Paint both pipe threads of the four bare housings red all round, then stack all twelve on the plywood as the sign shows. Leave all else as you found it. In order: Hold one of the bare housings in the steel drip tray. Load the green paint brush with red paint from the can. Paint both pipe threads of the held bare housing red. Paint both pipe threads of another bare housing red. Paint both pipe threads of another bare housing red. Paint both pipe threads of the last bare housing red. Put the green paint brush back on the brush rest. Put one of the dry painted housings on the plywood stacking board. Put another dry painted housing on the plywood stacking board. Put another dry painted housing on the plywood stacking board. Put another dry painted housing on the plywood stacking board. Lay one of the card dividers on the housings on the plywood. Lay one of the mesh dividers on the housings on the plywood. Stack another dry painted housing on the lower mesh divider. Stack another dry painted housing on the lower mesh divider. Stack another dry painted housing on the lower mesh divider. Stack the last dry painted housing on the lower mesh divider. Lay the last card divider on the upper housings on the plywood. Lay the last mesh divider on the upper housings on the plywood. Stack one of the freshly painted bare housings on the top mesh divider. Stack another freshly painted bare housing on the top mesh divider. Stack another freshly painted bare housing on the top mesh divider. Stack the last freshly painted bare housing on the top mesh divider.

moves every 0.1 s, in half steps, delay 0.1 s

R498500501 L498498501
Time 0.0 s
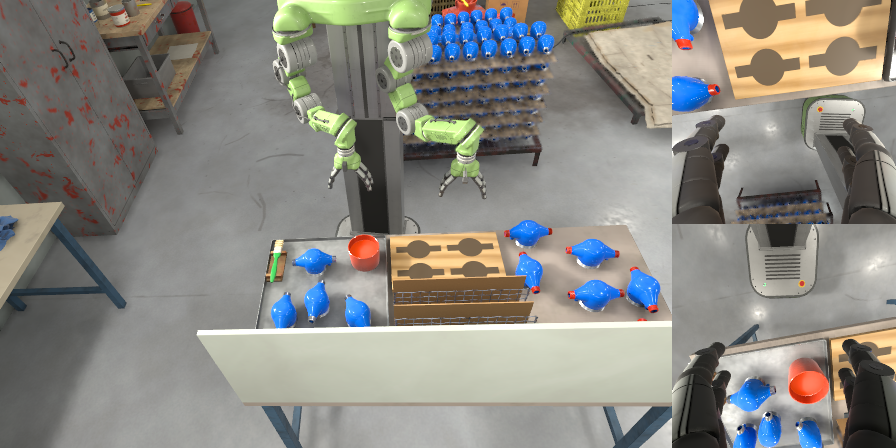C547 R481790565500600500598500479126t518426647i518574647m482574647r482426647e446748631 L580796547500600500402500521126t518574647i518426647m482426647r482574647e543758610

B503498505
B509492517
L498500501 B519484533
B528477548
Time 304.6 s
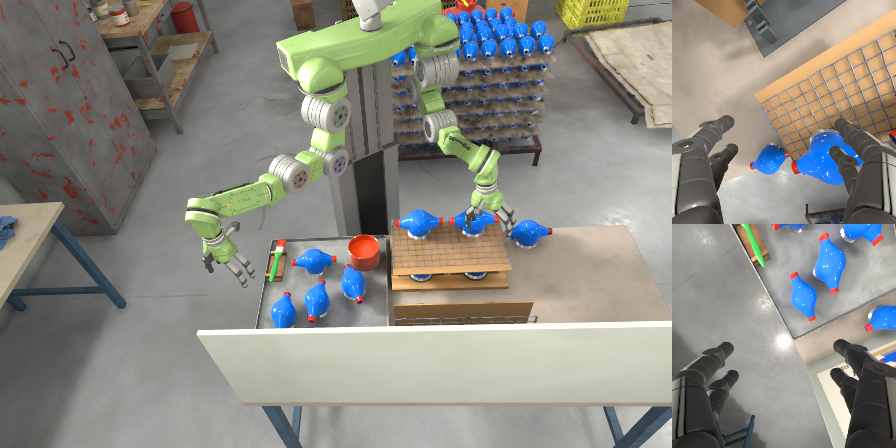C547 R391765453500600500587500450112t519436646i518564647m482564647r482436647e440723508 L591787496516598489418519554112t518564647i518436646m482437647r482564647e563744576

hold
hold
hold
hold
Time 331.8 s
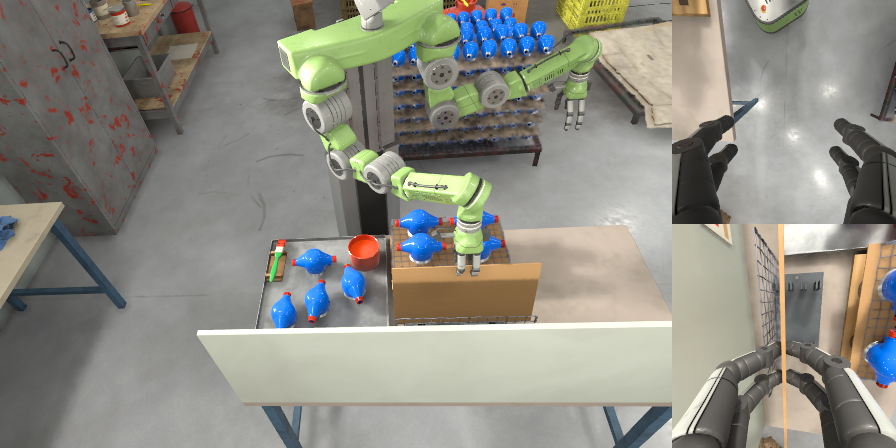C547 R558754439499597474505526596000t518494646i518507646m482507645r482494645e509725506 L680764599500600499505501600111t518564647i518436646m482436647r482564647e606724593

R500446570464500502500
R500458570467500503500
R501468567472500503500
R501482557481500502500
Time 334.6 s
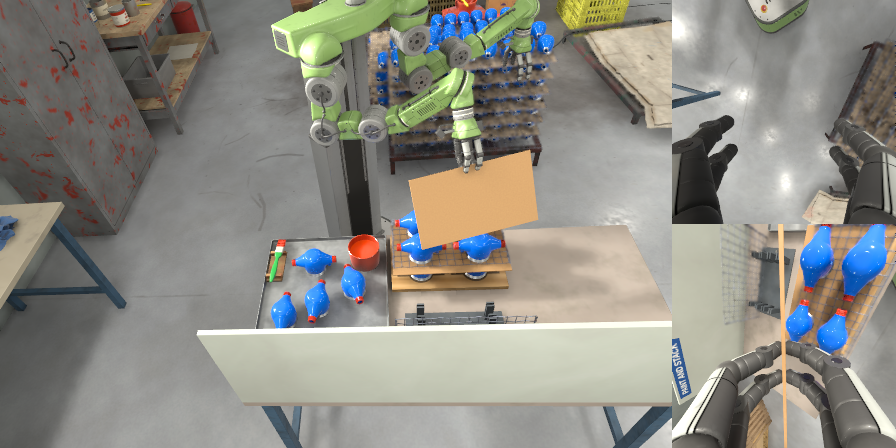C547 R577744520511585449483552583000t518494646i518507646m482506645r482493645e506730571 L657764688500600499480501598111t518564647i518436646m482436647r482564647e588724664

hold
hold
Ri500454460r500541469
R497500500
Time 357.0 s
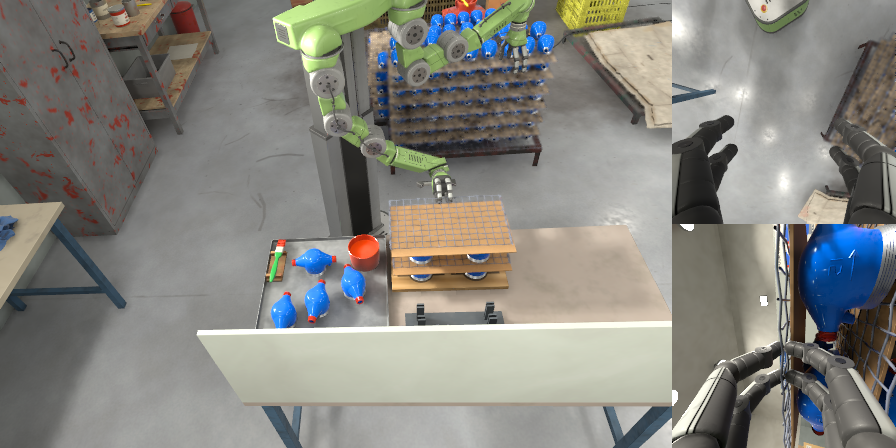C547 R563797540495476403499597476000t518493645i518508645m482509645r482494646e503768596 L657764700500600499480501598111t518564647i518436646m482436647r482564647e588725675

Rt500509496i500487495m500488496r500515493
R497498500t500499500i500500501m500500501r500499500
Rt500499500i500501500m500501500
Rt500499499i500502499m500502499r500499499
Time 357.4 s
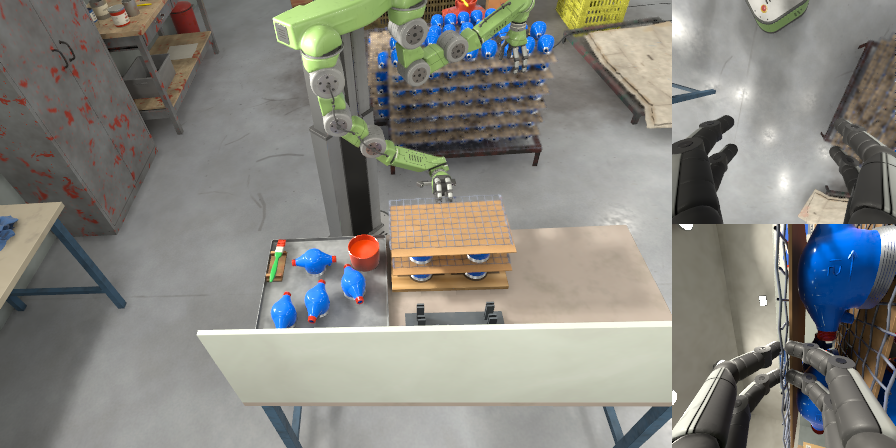C547 R563797541495476403499597476004t518490646i518510646m482510646r482491647e503768596 L657764700500600499480501598111t518564647i518436646m482436647r482564647e588725675

Rt500499499i500502499m500502499r500499499
Rt500495499i500505500m500505500r500494499
Rt500494501i500507501m500507501r500492500
Rt500495501i500507501m500508501
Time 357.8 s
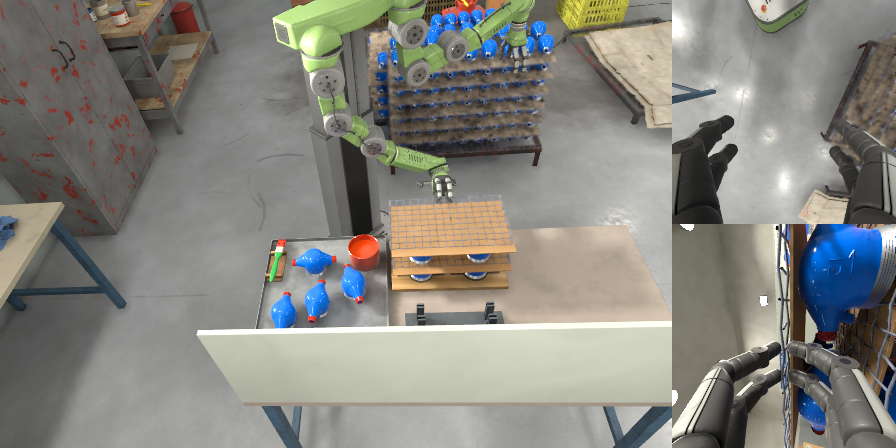C547 R563797540495476403499597476012t518486646i518515646m482515645r482487646e503768596 L657764700500600499480501598111t518564647i518436646m482436647r482564647e588725675

Rt500497501i500503501m500503501
Ri500500501m500500501r500499500
hold
hold
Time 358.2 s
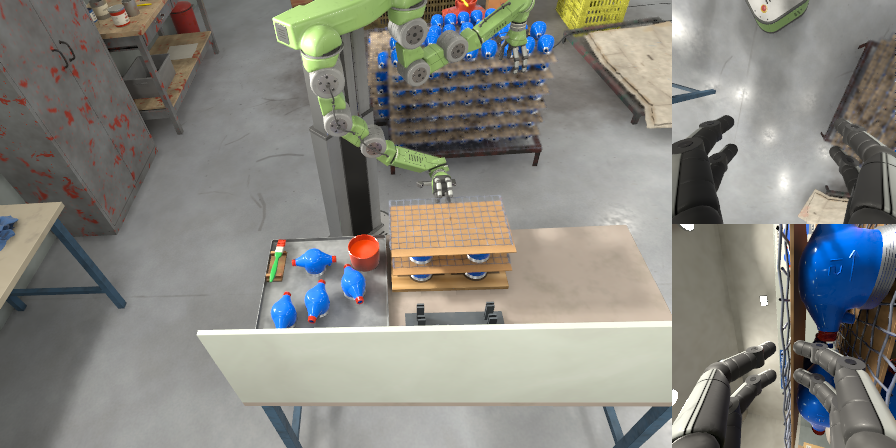C547 R563797540495476403499597476018t518484646i518518647m482518647r482483647e503768596 L657764700500600499480501598111t518564647i518436646m482436647r482564647e588725675

Rm500499500
hold
R497498502t500497500i500502500m500502500r500497500
R498502517t500491500i500508500m500508500r500492500
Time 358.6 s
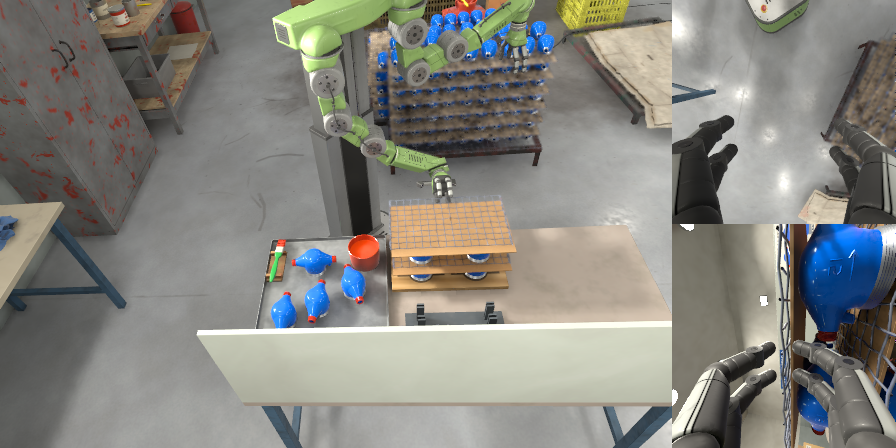C547 R563797541495476403499597476019t518483647i518517647m482517647r482483647e503768596 L657764700500600499480501598111t518564647i518436646m482436647r482564647e588725675

R499508536t500486500i500513500m500513500r500487500
R501512554t500483500i500517500m500517500r500483500
R500510563t500483500i500518500m500519500r500481500
R499492551t500482500i500519500m500519500r500481500
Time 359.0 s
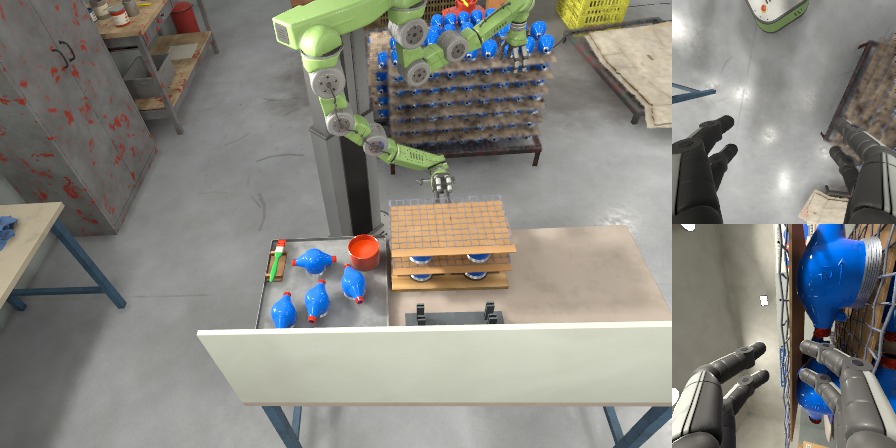C547 R564799549495476403499597476048t518467647i518531647m482531647r482469647e507767600 L657764700500600499480501598111t518564647i518436646m482436647r482564647e588725675

R497470532t500482500i500519500m500519500r500481500
R492450516502504499500t500482500i500519500m500519500r500481500
R489438506506506498500t500483499i500519499m500518499r500482499
R482428496516510498500t500488499i500513499
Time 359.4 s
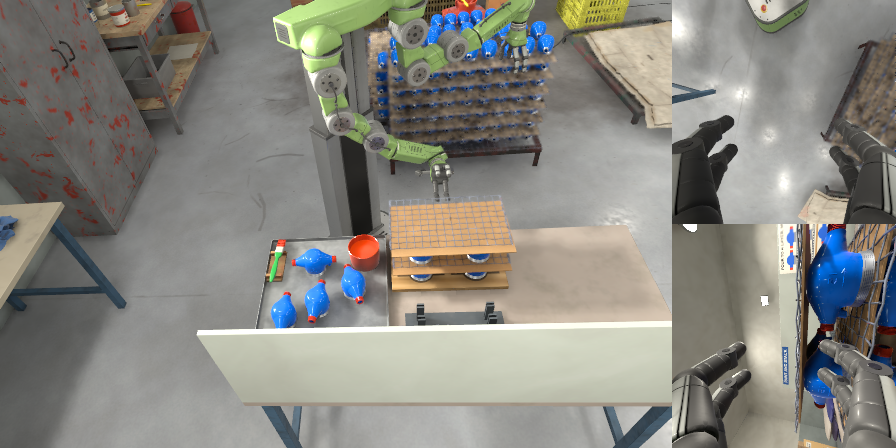C547 R564792555494477403499597477093t518445647i518554647m482554647r482446647e502767601 L657764700500600499480501598111t518564647i518436646m482436647r482564647e588725675

R476424485523514497500t500494500
R469428473529518495500m500503500r500497500
R465438461531522494500
R461448455530524493500
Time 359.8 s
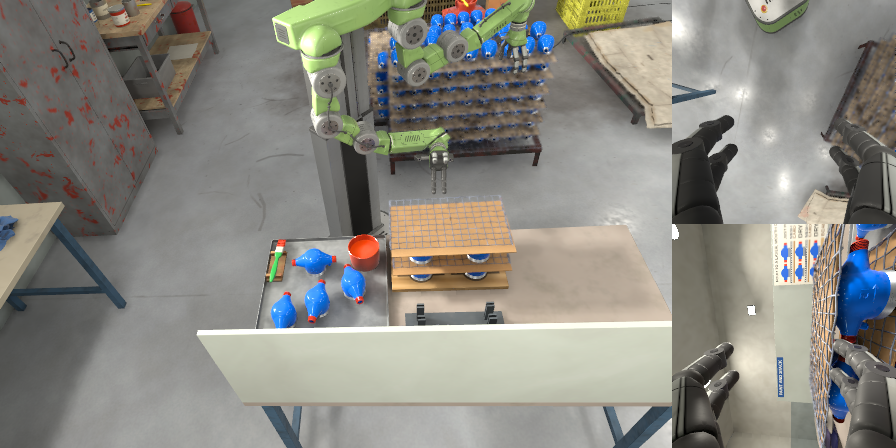C547 R558778551484496401500600496112t518436647i518564647m482564646r482436646e494764598 L657764700500600499480501598111t518564647i518436646m482436647r482564647e588725675

R458458449530524493500
R456468445531522491500
R454474442532522489500
R451478442530524487500
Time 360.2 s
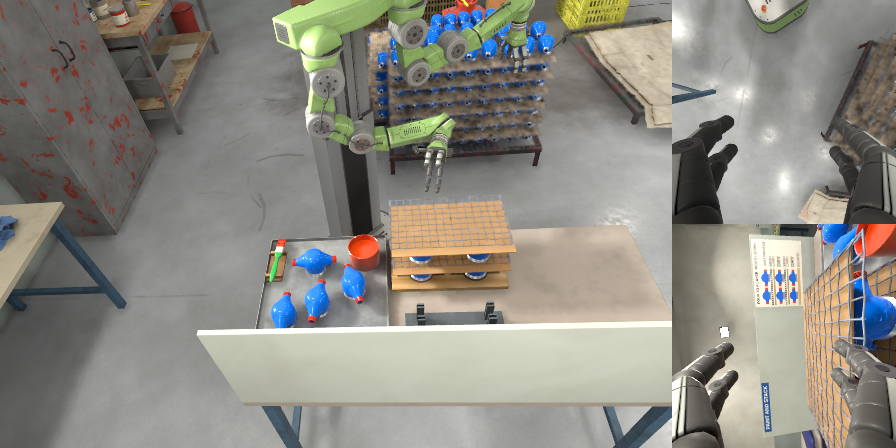C547 R549771541468519407506598518112t518436647i518564647m482564647r482436647e492761594 L657764700500600499480501598111t518564647i518436646m482436647r482564647e588725675

R448484442529524488500
R448490442528522487500
R447492440528522484500
R444496440528524484500
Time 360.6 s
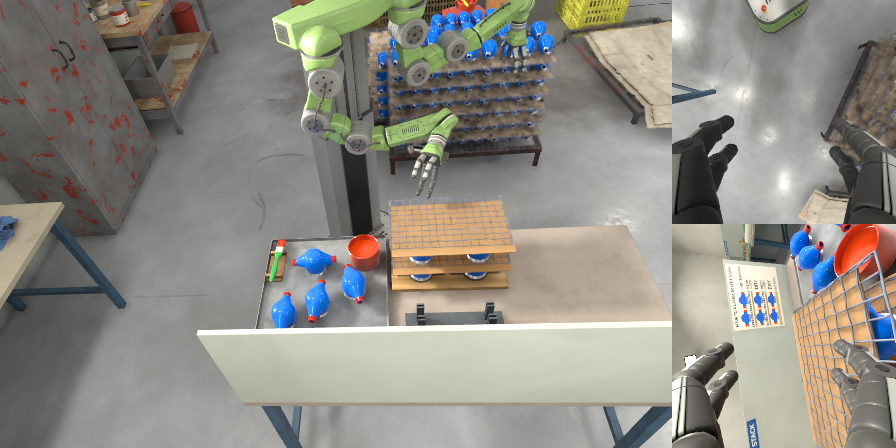C547 R539769529457542420520591536112t518436647i518564647m482564647r482436647e491758589 L657764700500600499480501598111t518564647i518436646m482436647r482564647e588725675

R442500441527524482500
R441504442527522482500
R439506443525522481500
R438510444524524479500
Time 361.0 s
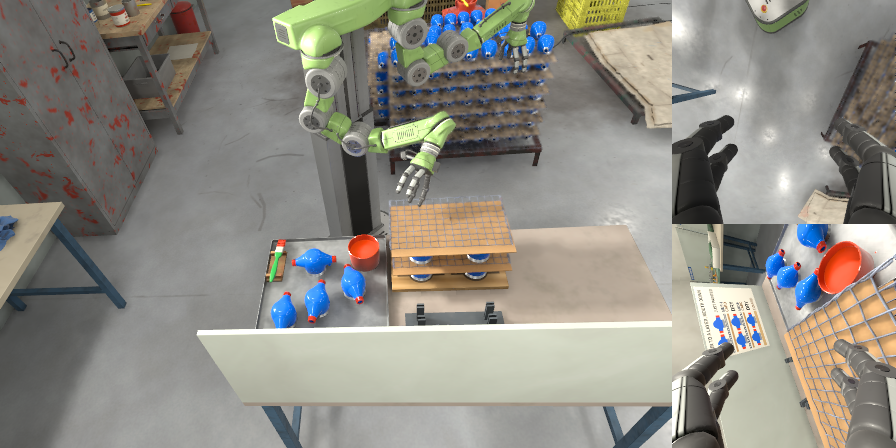C547 R525770515451564441541577550112t518436647i518564647m482564647r482436647e490756584 L657764700500600499480501598111t518564647i518436646m482436647r482564647e588725675

R437514447523524477500
R436516448523522477500
R434520450522522476500
R434526452519524475500
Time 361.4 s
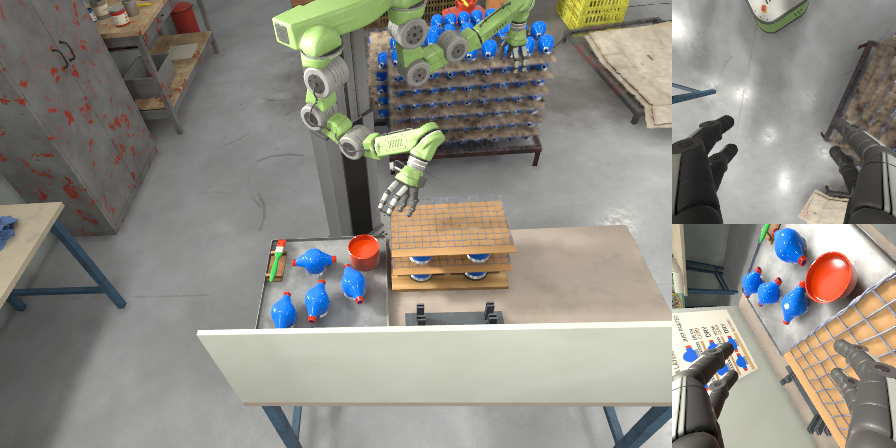C547 R514773506454579459558562553112t518436647i518564647m482564647r482436647e488754577 L657764700500600499480501598111t518564647i518436646m482436647r482564647e588725675

R432530454519524475500
R430532458518522474500
R430538460518522474500
R429546463515524474500
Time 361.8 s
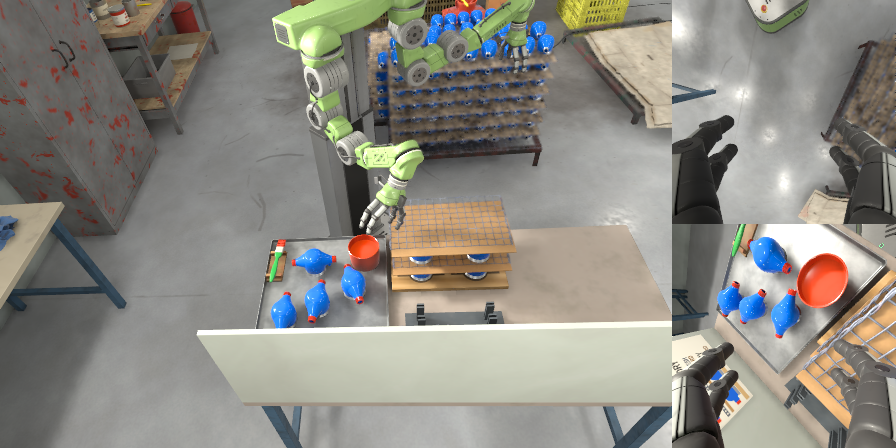C547 R501781497465591478577542549112t518436647i518564646m482564647r482436647e484756569 L657764700500600499480501598111t518564647i518436646m482436647r482564647e588725676

R429552466514524472500
R430560468513522470500
R431568472513522470500
R436580478511522472500
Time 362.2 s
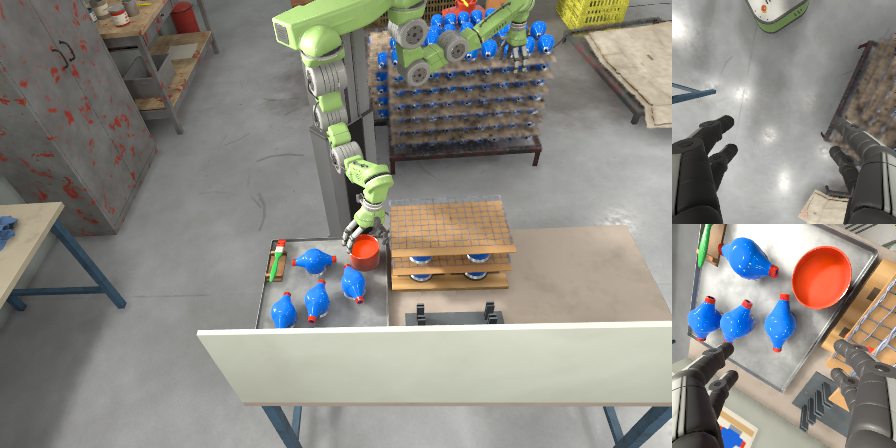C547 R487793490482598493590519538112t518436647i518564646m482564647r482436647e478762562 L657764700500600499480501598111t518564647i518436646m482436647r482564647e588725676

R444586482508520474500
R459582489505514481500
R474574495502508489500
R486560498501504494500
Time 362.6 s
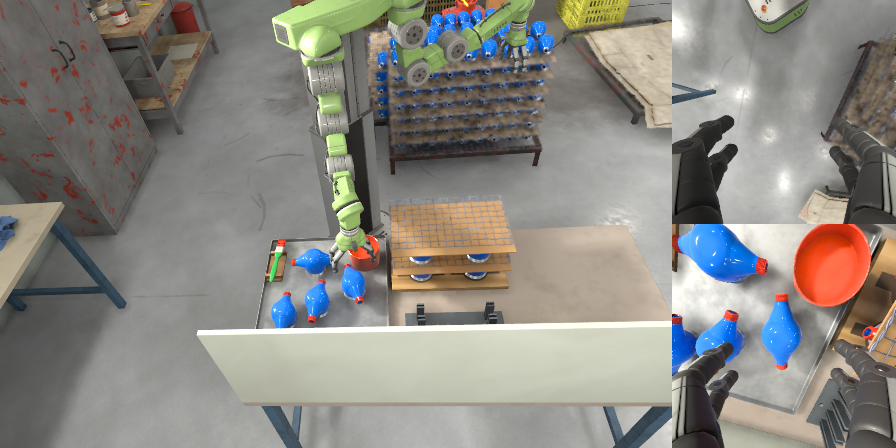C547 R477810487498600500596502527112t518436647i518564646m482564647r482436647e472770560 L657764700500600499480501598111t518564647i518436646m482436647r482564647e588725676

R493544500499502498500
R498524501
hold
R498500501
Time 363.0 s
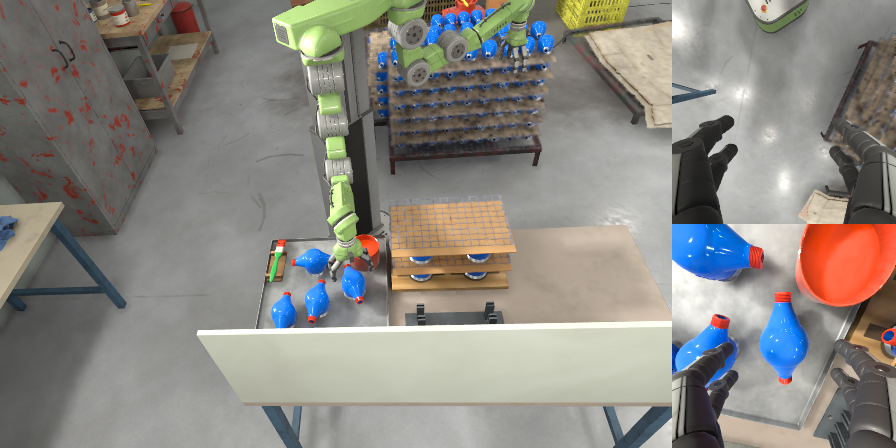C547 R476818487499600500597500525112t518436647i518564646m482564647r482436647e472771562 L657764700500600499480501598111t518564647i518436646m482436647r482564647e588725676

hold
hold
hold
R497510500t500507500i500494500m500495500r500506500
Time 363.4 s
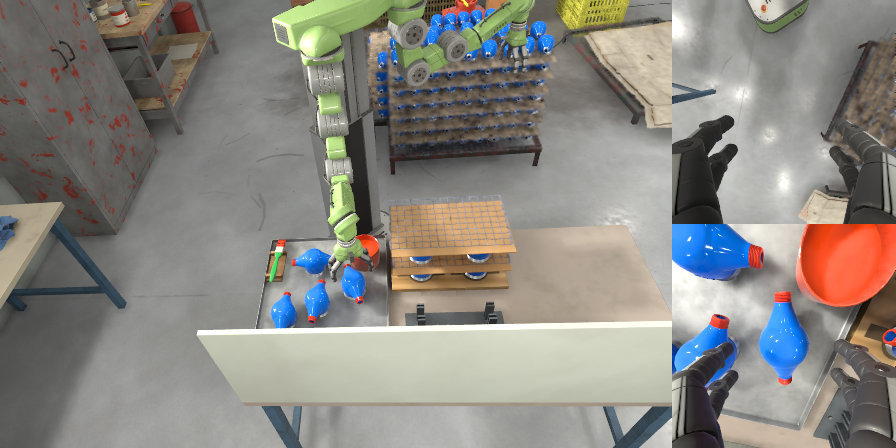C547 R476818487499600500597501525112t518436647i518564646m482564647r482436647e472771562 L657764700500600499480501598111t518564647i518436646m482436647r482564647e588725676

R497526500t500513500i500488500m500489500r500511500
R497544500t500512500i500488500m500488500r500512500
R499558498499498498500i500488500m500488500r500512500
R499564498t500503500i500488500m500488500r500512500
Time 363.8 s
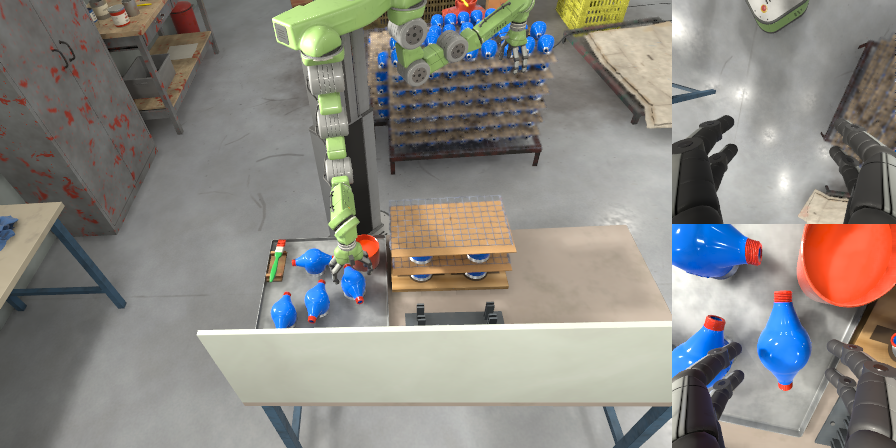C547 R476825486499600500597500526089t518448647i518553646m482554647r482447646e472772562 L657764700500600499480501598111t518564647i518436646m482436647r482564647e588725676

R497560500t500503500i500488500m500488500r500512500
R498548501t500505500i500495500m500490500r500505500
R498532501t500508500i500499500m500500499r500501500
R497518502t500509500i500499500m500501500
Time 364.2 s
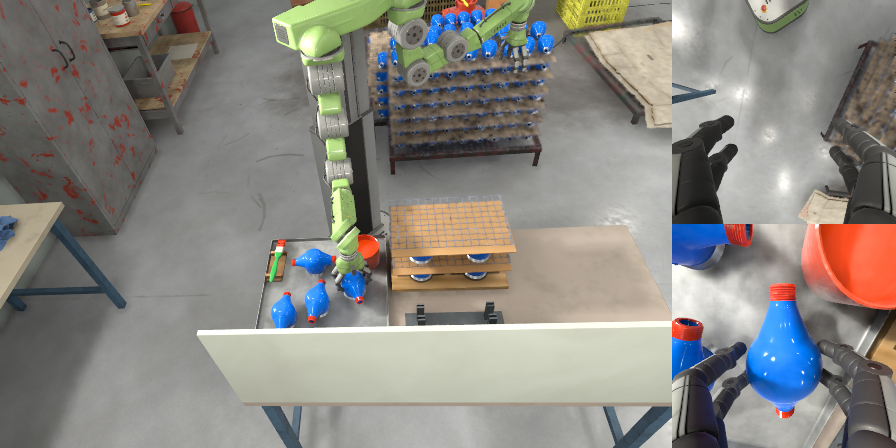C547 R477836486500600500596500526076t518453647i518545646m482544647r482455646e472773563 L657764700500600499480501598111t518564647i518436646m482436647r482564647e588725676

Rt500503500i500490500m500490500r500510500
Rt500516498i500467494m500466494r500532494
Rt500530493i500449483m500448483r500549484
Rt500536490i500446479m500445478r500555479
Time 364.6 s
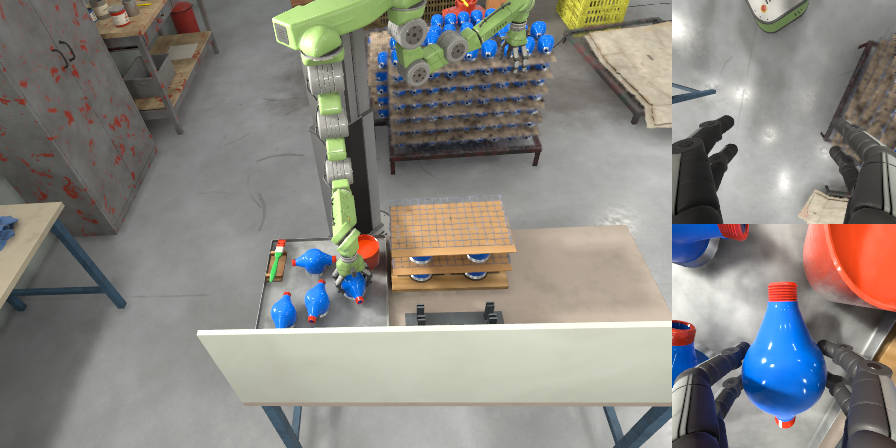C547 R476837486500600500596500526070t518456647i518542646m482542646r482456646e472773563 L657764700500600499480501598111t518564647i518436646m482436647r482564647e588725676

Rm500447479
Rt500535491i500448480
hold
hold
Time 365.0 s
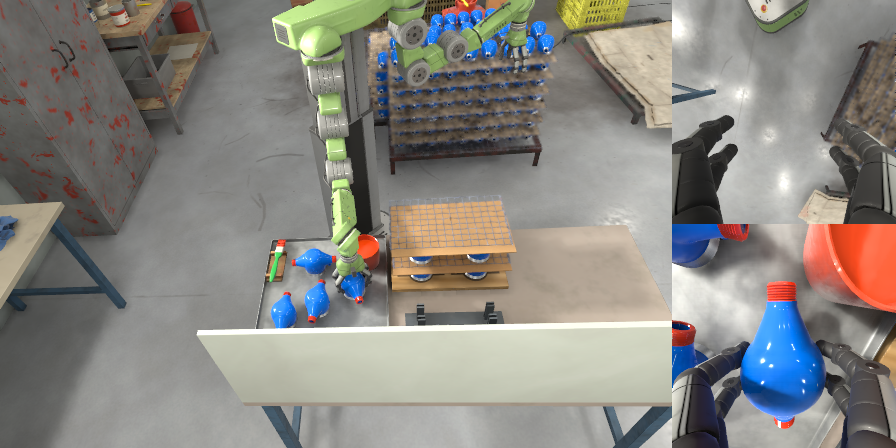C547 R476838486500600500596500526069t519457646i518542646m482542646r482457646e472773563 L657764700500600499480501598111t518564647i518436646m482436647r482564647e588725676

R497484500
R497464500
R500432497
R502412499
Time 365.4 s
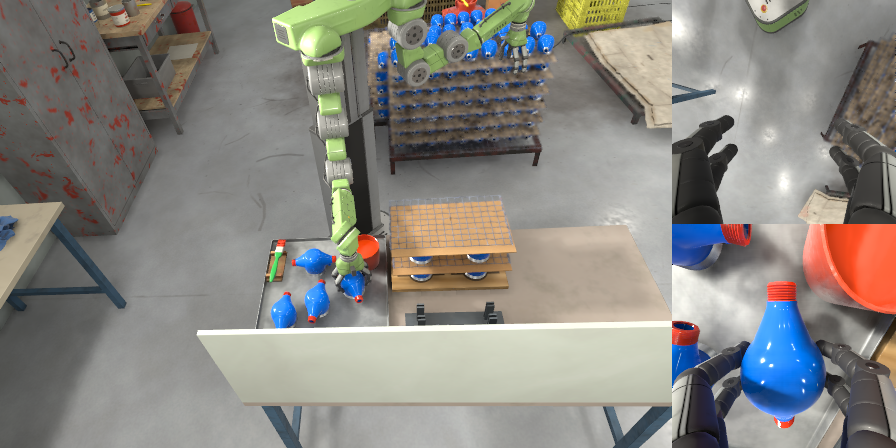C547 R476834486500600500596500526069t519457646i518542646m482542646r482457646e472773563 L657764700500600499480501598111t518564647i518436646m482436647r482564647e588725676

R507402502500496500500
R511404504500490500500
R522404506502482499500
R532400509502474499500
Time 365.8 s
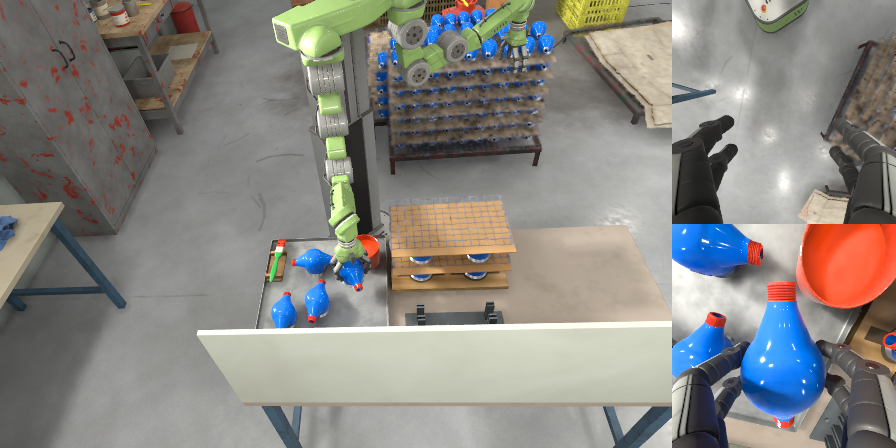C547 R479813487500600500594500533069t519457646i518542646m482542646r482457646e473770561 L657764700500600499480501598111t518564647i518436646m482436647r482564647e588725676

R544398512500470500500
R552400513500466500500
R561406514500464500500
R568410516502462499500
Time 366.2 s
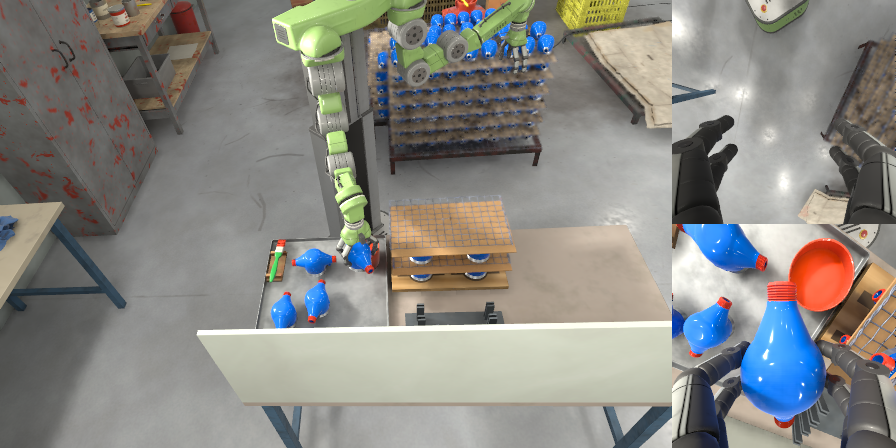C547 R487796489500600500586500551069t519457646i518542646m482542646r482457646e476759561 L657764700500600499480501598111t518564647i518436646m482436647r482564647e588725676

R573416517502462499500
R578422516500464500500
R582430516500466500500
R588434516502466499500
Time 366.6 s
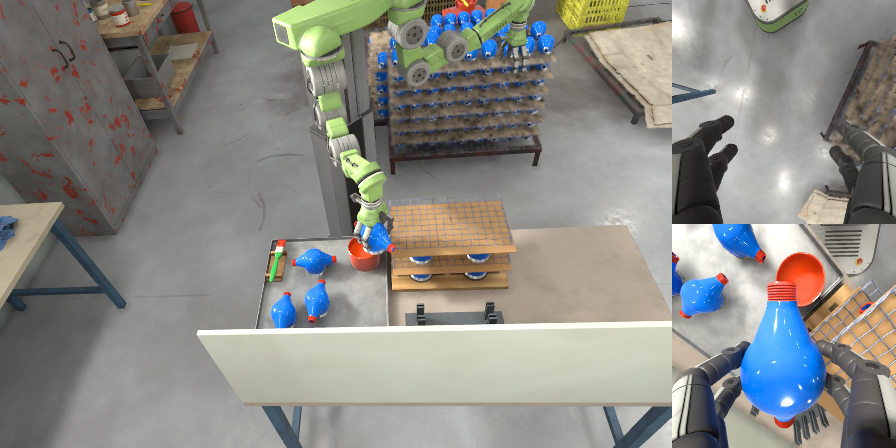C547 R503780493499600500569500572069t519457646i518542646m482542646r482457646e482743561 L657764700500600499480501598111t518564647i518436646m482436647r482564647e588725676

R591440517500466497500
R590444519499468498500
R591448521499470498500
R595452523499472498500
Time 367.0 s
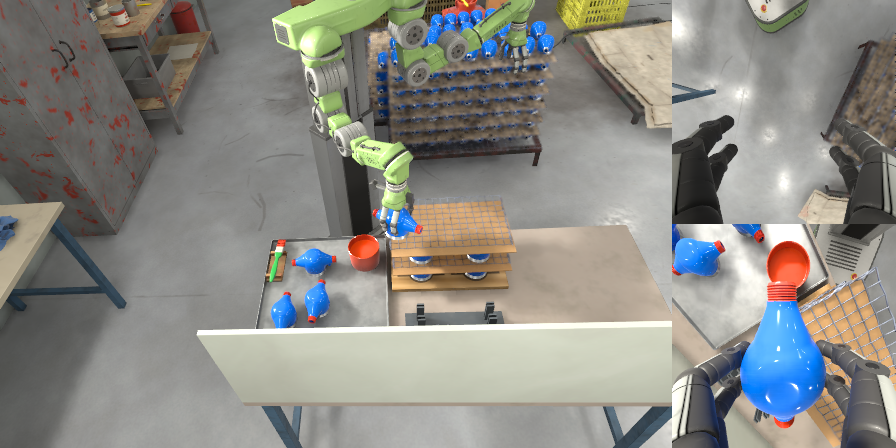C547 R523768496499600500550500586069t519457646i518542646m482542646r482457646e490732559 L657764700500600499480501598111t518564647i518436646m482436647r482564647e588725676

R595460526500474497500
R595464529502474499500
R596468530500476500500e552468493
R597472535499478498500e553470497
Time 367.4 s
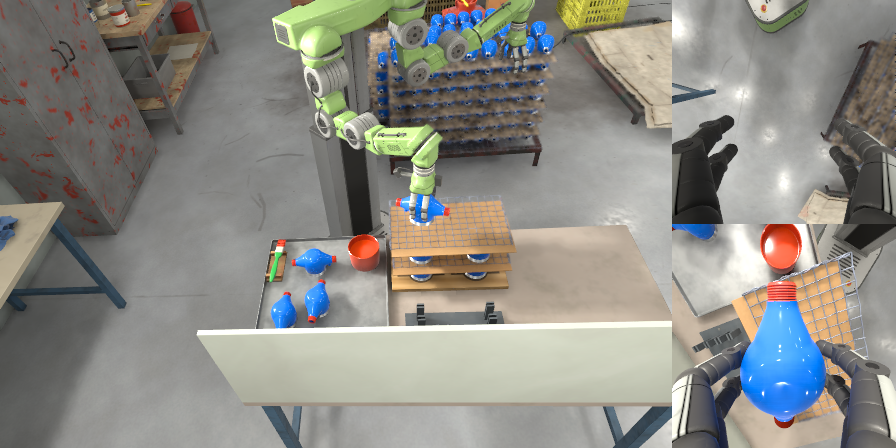C547 R546760502499600501531500595069t519457646i518542646m482542646r482457646e500725558 L657764700500600499480501598111t518564647i518436646m482436647r482564647e588725676

R596480540500478497500
R594488544500480497500
R592496545499482498500i501447480m501447479r501554479
R590504549499484498500i501447480m501447479r501554479
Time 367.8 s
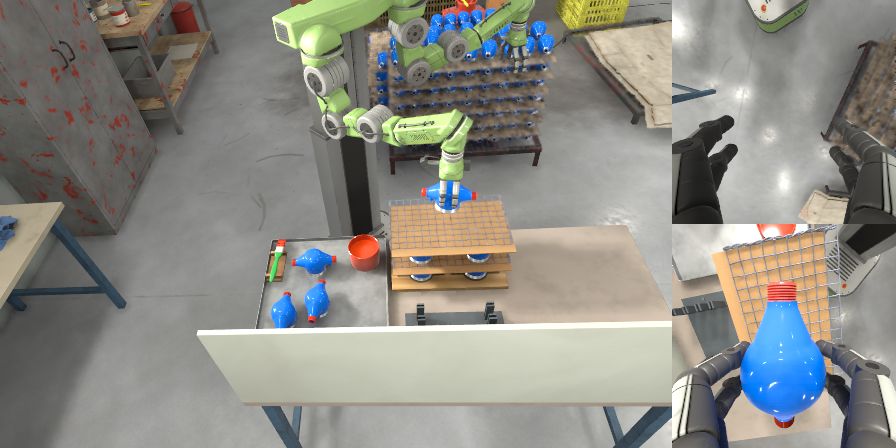C547 R564759510499600501518500598069t519457646i518542646m482542646r482457646e512722558 L657764700500600499480501598111t518564647i518436646m482436647r482564647e588725676

R584518552499486498500i501447480m501447479r501554479
R574534552500488497500i501448480m501447479r501554479
R556548540500490497500i501447480m501447479r501554479
R537554529500494497500i501447480m501447479r501554479
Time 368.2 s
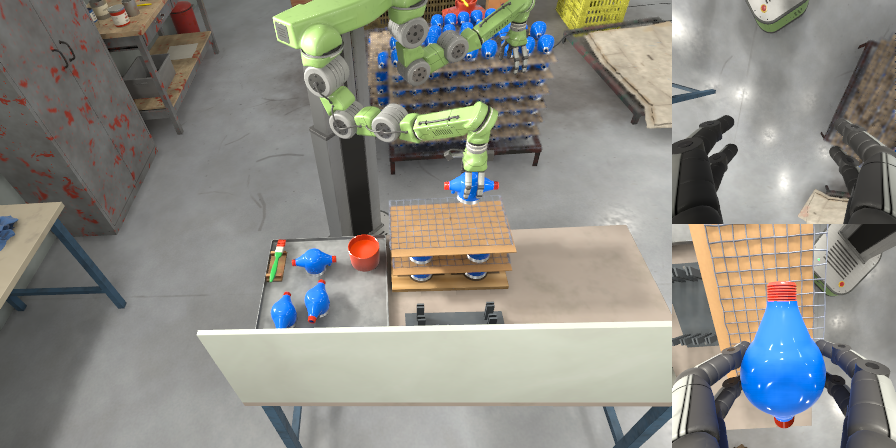C547 R582764520499600501507500600069t519457646i518542646m482542646r482457646e521727560 L658765700500600499480501598111t518564647i518436646m482436647r482564647e588725675

R518550517i501447480m501447479r501554479
R505538506i502447480m502447479r502554479
R496520501499500498500i502447480m502447479r502554479
Ri502447480m502447479r502554479
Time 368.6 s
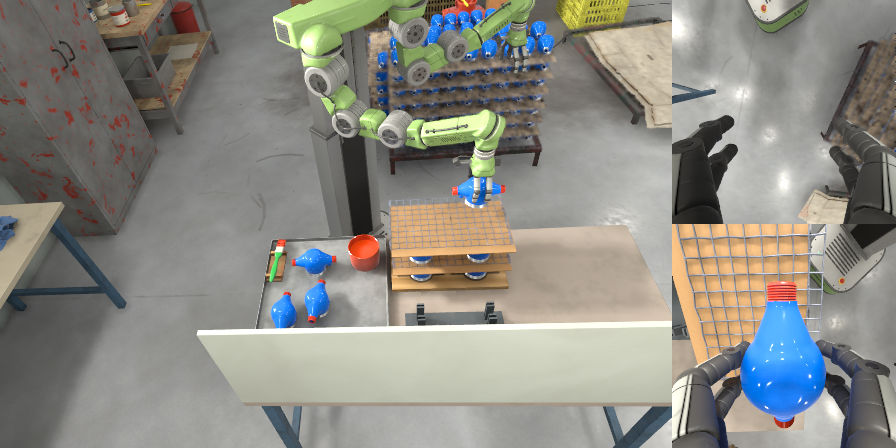C547 R586775524499600501505499600069t519457646i518542646m482542646r482457646e523733562 L657764700500600499480501598111t518564647i518436646m482436647r482564647e588724675

Ri502447480m502447479r502554479
Ri502447480m502447479r502554479
R497496500i502447480m502447479r502554479
Ri502447480m502447479r502554479
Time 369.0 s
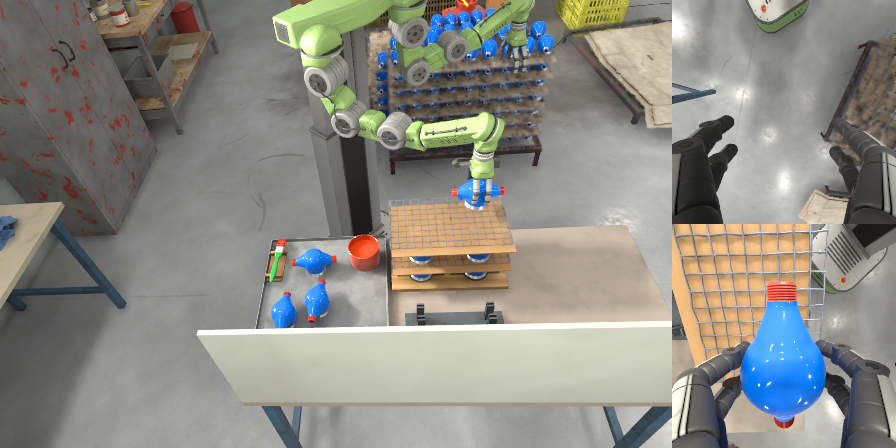C547 R586775524499600500505500600069t519457646i518542646m482542646r482457646e523733562 L657764700500600499480501598111t518564647i518436646m482436647r482564647e588724676

Ri502447480m502447479r502554479
Ri502447480m502447479r502554479
Ri502447480m502447479r502554479
R494494502i502447480m502447479r502554479
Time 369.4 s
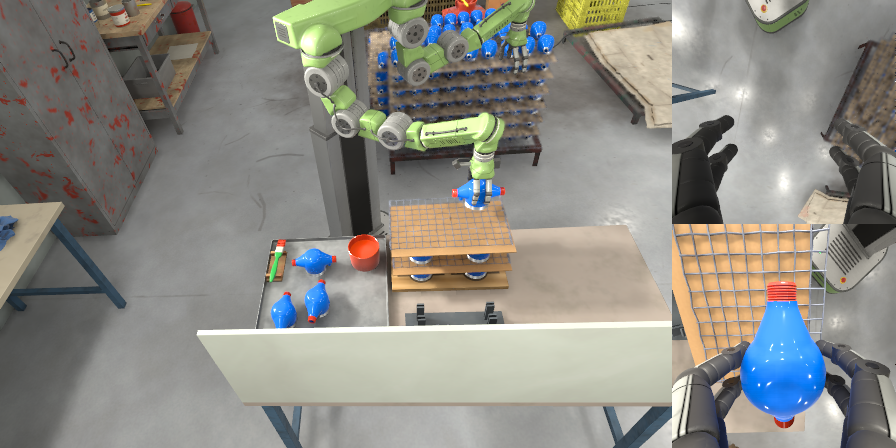C547 R586775523499600500505500600069t519457646i518542646m482542646r482457646e523733562 L657764700500600499480501598111t518564647i518436646m482436647r482564647e588724675

R494492502i502447480m502447479r502554479
Ri502447480m502447479r502554479
Ri502447480m502447479r502554479
Ri502447480m502447479r502554479
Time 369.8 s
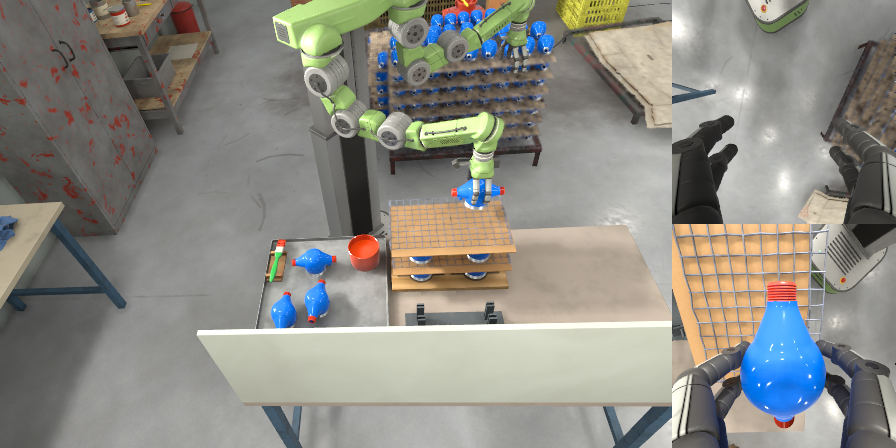C547 R586775524499600500505500600069t519457646i518542646m482542646r482457646e522733562 L657764700500600499480501598111t518564647i518436646m482436647r482564647e588724675

Ri502447480m502447479r502554479
R496502501i502447480m502447479r502554479
R496514501499500498500i502447480m502447479r502554479
R495528504i502447480m502447479r502554479
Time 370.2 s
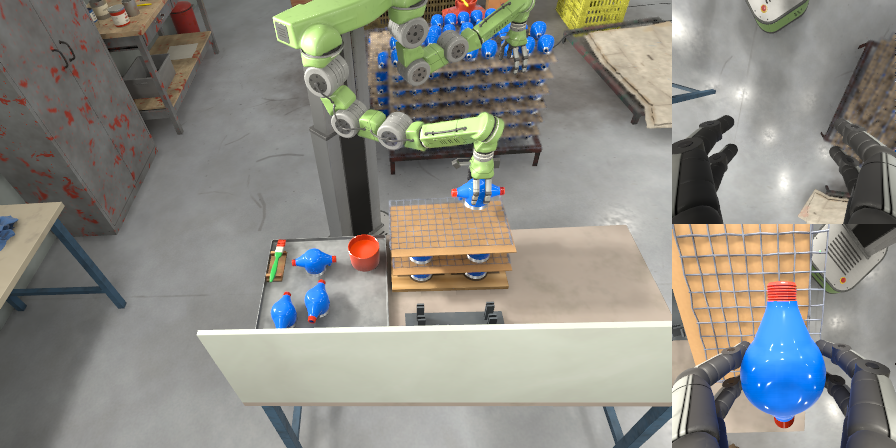C547 R586776523499600500505500600069t519457646i518542646m482542646r482457646e522735562 L657764700500600499480501598111t518564647i518436646m482436647r482564647e588724675

R495538504500498497500i502448480m502447479r502554479
R496536501i502447480m502447479r502554479
R496526498i502447480m502447479r502554479
R497512500i502447480m502447479r502554479
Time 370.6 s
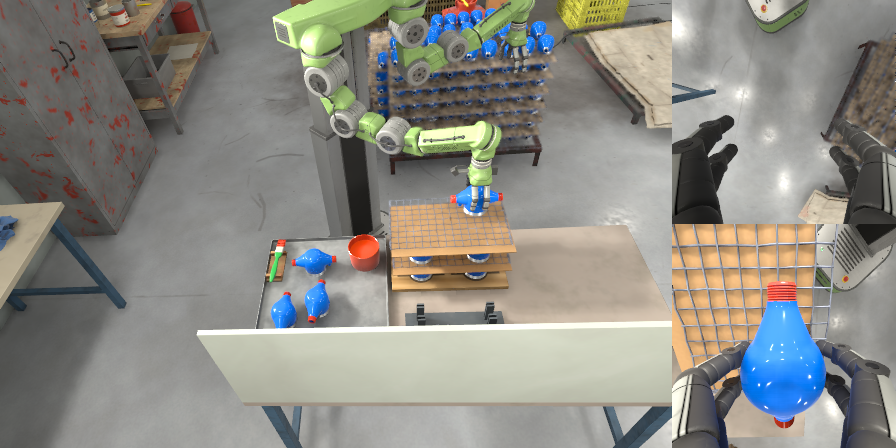C547 R586784524501600500504500600069t519457646i518542646m482542646r482457646e521740562 L657764700500600499480501598111t518564647i518436646m482436647r482564647e588724675

Ri502447480m502447479r502554479
Rt499534491i503447479m503447479r503554479
Ri503447479m503447479r503554479
Ri503447479m503447479r503554479
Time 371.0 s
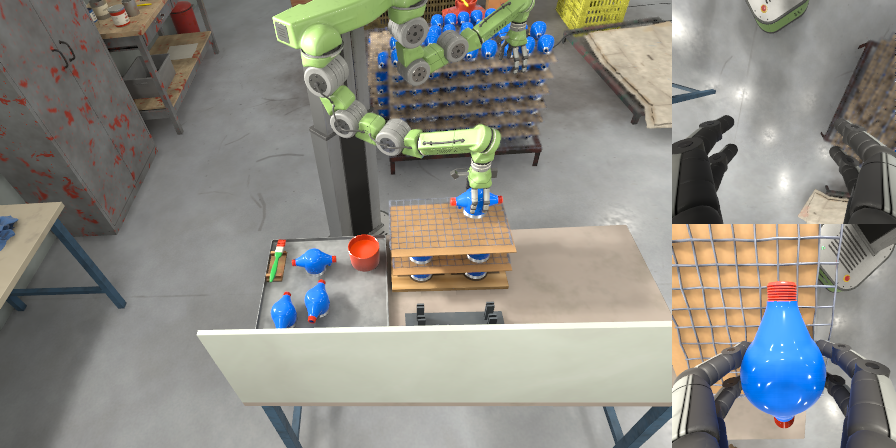C547 R586785524501600500504500600069t519457646i518542646m482542646r482457646e521740563 L657764700500600499480501598111t518564647i518436646m482436647r482564647e588725675

R496500501t499518497i502471494m502471494r502530494
R496498501t501500500i500500501m500499500r500500501
R496494501500500500500t500499500i500501500m500501500r500499500
R496488501t500499500i500501500m500501500r500499500
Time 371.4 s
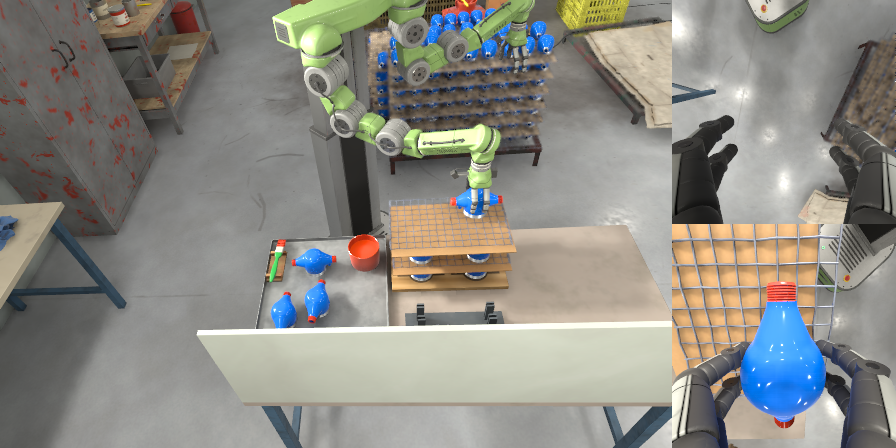C547 R586785524501600500504500600072t519455646i518543647m482543647r482455647e521740563 L657764700500600499480501598111t518564647i518436646m482436647r482564647e588724675

R494476499t500499500i500501500m500501500r500499500
R493466498t500498500i500502500m500502500r500499500
R485462496500504500500t500492500i500509500m500509500r500492500
R474458492499510498500t500487500i500514500m500515500r500487500
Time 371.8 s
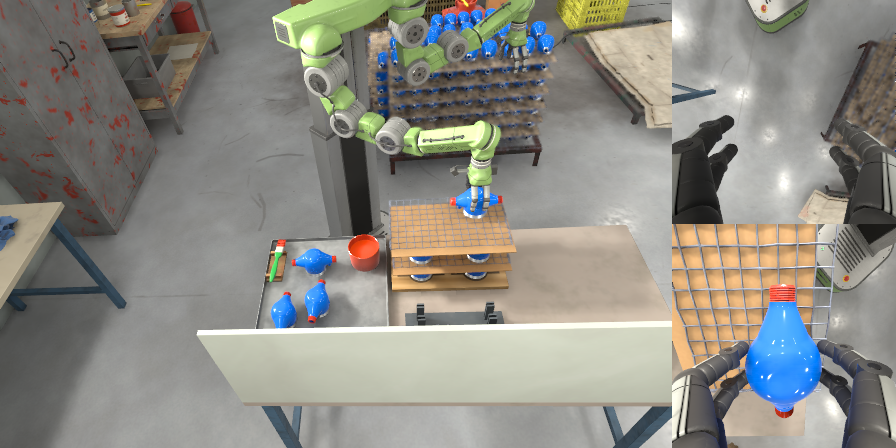C547 R585779523501600500505500600079t519452646i518547647m482547647r482452647e521737562 L657764700500600499480501598111t518564647i518436646m482436647r482564647e588724675

R452458483498516497500t500484500i500517500m500517500r500483500
R428462472498524497500r500489500
R408472465496530498500
R399482459496532498500
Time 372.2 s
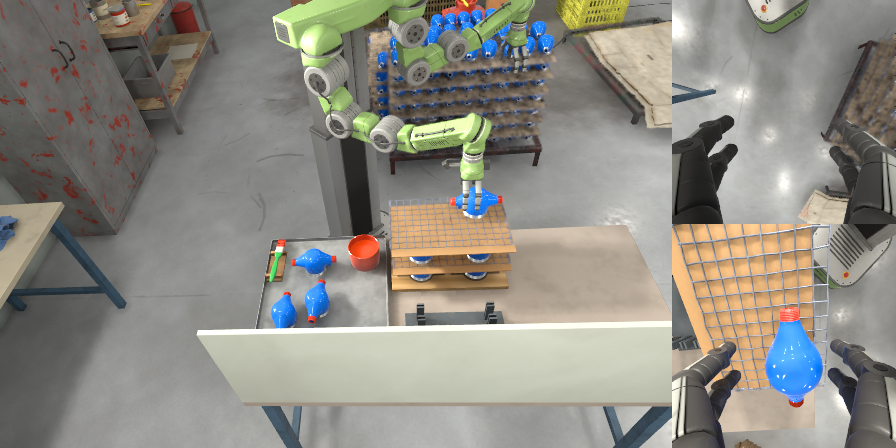C547 R572771518503600497521502598111t519436647i518563647m482563647r482437647e512737563 L657764700500600499480501598111t518564647i518436646m482436647r482564647e588724675

R395494457496532498500
R395502457496532498500
R396506456494530499500
R396510456494530499500
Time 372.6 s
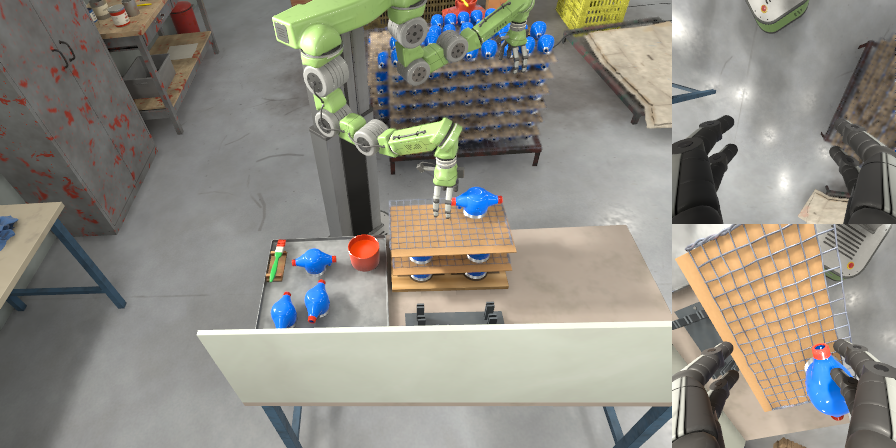C547 R553771510505600493540504591112t519436646i518564647m482564647r482437647e499741564 L657764700500600499480501598111t518564647i518436646m482436647r482564647e588724676

R396514456494530499500
R396516459496528501500
R396518459496528501500
R396520459494528499500
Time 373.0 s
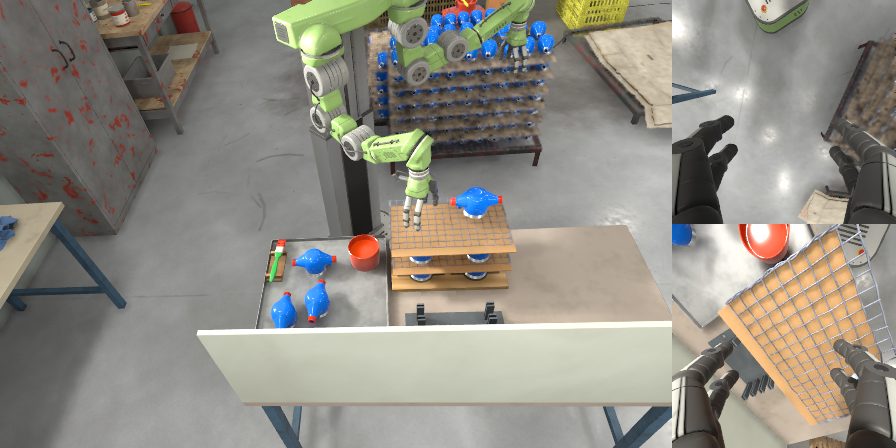C547 R530774500504599488561507579112t519436646i518564647m482564647r482437647e489746565 L657764700500600499480501598111t518564647i518436646m482436647r482564647e588724675

R397522460494528499500
R397522460496526501500
R398522462496526501500
R397524463494526502500
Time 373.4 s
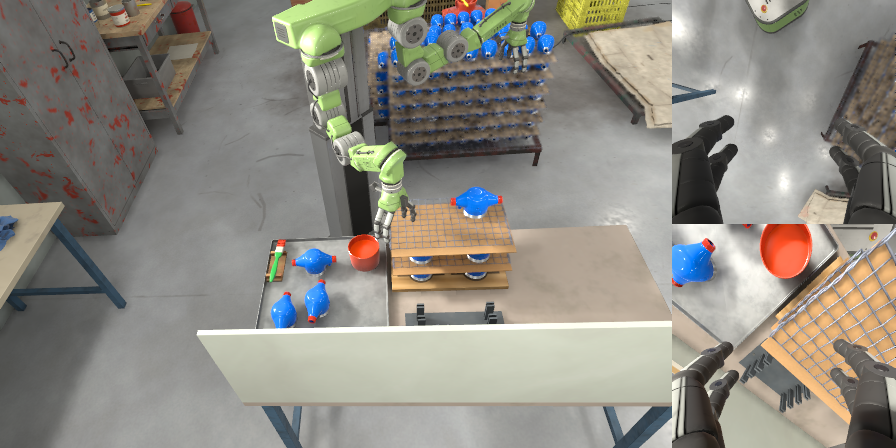C547 R508779491502599484575509566112t519436646i518564647m482564647r482437647e481752565 L657764700500600499480501598111t518564647i518436646m482436647r482564647e588724676

R398526465494526502500
R398528465494526502500
R397528467494526502500
R397528467496526501500
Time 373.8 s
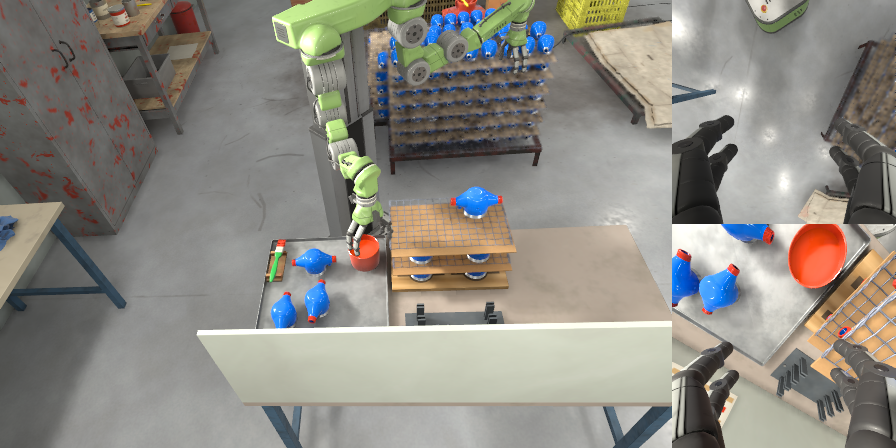C547 R490784485498598481585512552112t519436646i518564647m482564647r482437647e476757564 L657764700500600499480501598111t518564647i518436646m482436647r482564647e588724676

R399530469496526501500
R397532470494526502500
R398534472494526502500
R398534472495526504500
